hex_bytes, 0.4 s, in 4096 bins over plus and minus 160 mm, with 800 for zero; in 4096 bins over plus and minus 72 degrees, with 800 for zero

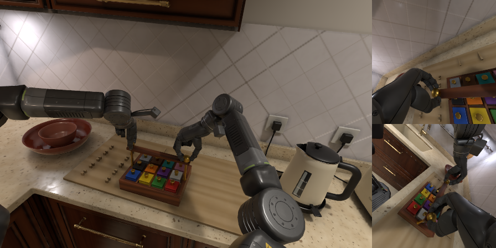R 37 421 520, 0 100 0, -99 0 17, 17, tips 15 31 124, 24 62 126, 6 63 125, -10 40 64, -21 39 58. L -169 421 577, -1 100 -1, 15 0 -99, 20, tips 16 -30 124, 24 -64 125, 6 -65 125, -10 -40 66, -21 -39 60. Base. Camera 588, 4 49 87, 100 -8 0

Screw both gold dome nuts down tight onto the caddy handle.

8097F8801805803BC2FD58028147F87FE7E47F78037E47F78017FF7D38048017DB7F88017FF8047F4B97FCE80779B7EB8008307FE80082A7FB8018007BD80A7F27C8800800800
